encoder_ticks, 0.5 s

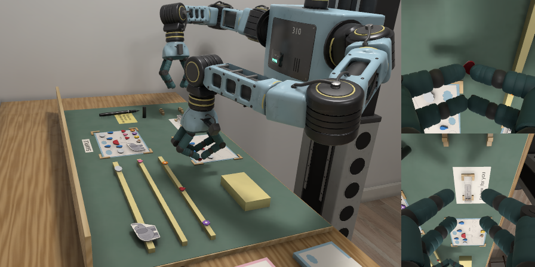R joints 104 92 -100 133 -76 84 40, 337 -278 132, -1 26 -97, -100 0 0, 28, tips 19 -22 131, 19 22 131, -19 22 131, -19 -22 131. L joints 71 40 -80 113 -103 90 72, 413 99 48, 1 -6 -100, 100 1 1, 3, tips 19 9 110, 19 -10 110, -19 -7 108, -19 7 108. Torso joints 636. Base. Camera 737 875 451, -36 -85 -37, -93 37 5
3235,3097,915,3561,1186,3007,2509,28,19,-22,131,19,22,131,-19,22,131,-19,-22,131,2858,2506,1141,3339,872,3076,2871,3,19,9,110,19,-10,110,-19,-7,108,-19,7,108,636,0,0,2048

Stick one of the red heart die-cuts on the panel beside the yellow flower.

3237,3097,917,3561,1189,3009,2509,28,19,-23,132,19,22,131,-19,22,131,-19,-22,131,2854,2239,1078,3327,821,3095,3126,0,19,7,108,19,-6,107,-19,-6,107,-19,6,108,634,0,0,2048
